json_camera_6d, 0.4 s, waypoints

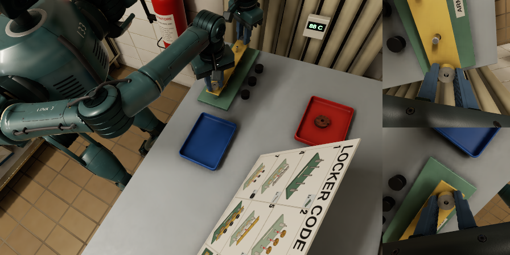R 71 -130 737, 14 50 86, -94 35 -4, 25. L 177 -304 822, 13 49 86, -55 -69 48, 23. Base. Camera 655, -14 -49 -86
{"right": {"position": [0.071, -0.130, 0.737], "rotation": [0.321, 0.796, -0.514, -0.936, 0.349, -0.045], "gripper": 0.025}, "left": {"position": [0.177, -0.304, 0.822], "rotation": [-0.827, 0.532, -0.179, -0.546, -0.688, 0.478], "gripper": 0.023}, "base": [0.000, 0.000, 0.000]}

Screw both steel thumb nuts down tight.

{"right": {"position": [0.071, -0.130, 0.737], "rotation": [-0.354, 0.833, -0.425, -0.924, -0.242, 0.295], "gripper": 0.000}, "left": {"position": [0.177, -0.304, 0.822], "rotation": [-0.957, -0.161, 0.239, 0.257, -0.853, 0.454], "gripper": 0.000}, "base": [0.000, 0.000, 0.000]}
